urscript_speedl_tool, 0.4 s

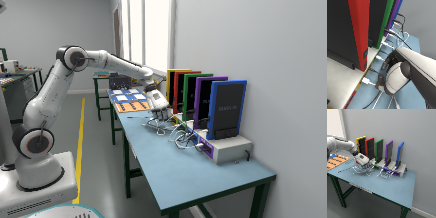R 25 399 1031, 22 95 24, 41 13 -90, 5, tips 24 47 154, 25 87 156, 9 61 105, -14 57 94, -30 56 84. Base. Camera 452, 1 30 95, 100 -2 0

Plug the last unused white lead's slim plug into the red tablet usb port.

speedl(in_tool([-0.030, -0.056, -0.020, 0.12, -0.09, -0.65]), a=5)
rq_move(243)
set_thumb([0.000, 0.000, 0.000])
set_index([0.000, 0.000, 0.000])
set_middle([0.000, 0.000, 0.000])
set_ring([0.000, 0.000, 0.000])
set_little([0.000, 0.000, 0.000])
set_base([0.000, 0.000, 0.000])
